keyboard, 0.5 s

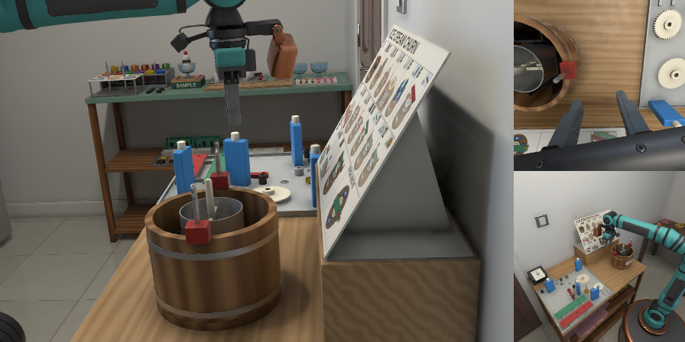R -57 220 975, -1 100 -1, -12 1 99, 46. Camera 1284, -2 32 95, 100 7 0

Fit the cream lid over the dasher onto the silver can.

> d28 f29 w124 q8
